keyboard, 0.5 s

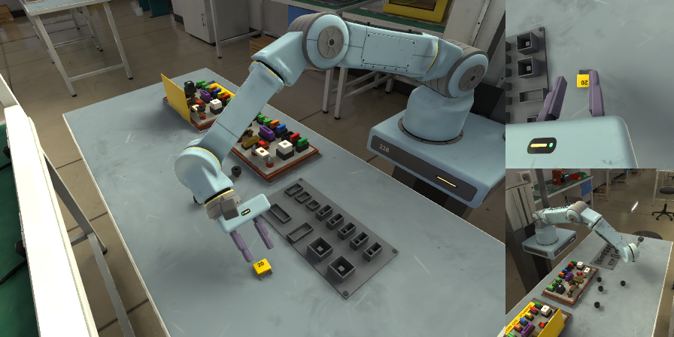R -34 481 320, 47 58 -66, -82 0 -58, 36. Base. Camera 533, -4 65 76, 100 6 0

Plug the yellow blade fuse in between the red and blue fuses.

> a3 f10 w1 k3 e6 l2
